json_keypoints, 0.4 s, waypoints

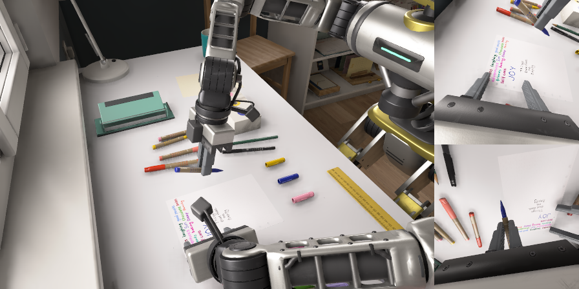R 527 -52 63, 21 6 -98, -6 100 5, 11. L 579 91 16, -3 -72 -69, -100 4 0, 70. Base. Camera 688 410 536, -30 -71 -64, -91 41 -3
{"right": {"points": [501.1, -58.7, 179.8, 527.4, -67.0, 62.0, 525.7, -36.6, 63.4]}, "left": {"points": [582.0, 177.7, 99.5, 533.9, 92.9, 16.3, 623.8, 89.6, 16.4]}, "base": [0.0, 0.0, 0.000]}

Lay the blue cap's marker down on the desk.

{"right": {"points": [527.2, -100.4, 145.7, 503.0, -108.9, 28.0, 503.7, -88.5, 28.1]}, "left": {"points": [582.0, 177.8, 97.0, 533.7, 93.7, 13.2, 623.6, 90.1, 13.4]}, "base": [0.1, 0.0, 0.000]}
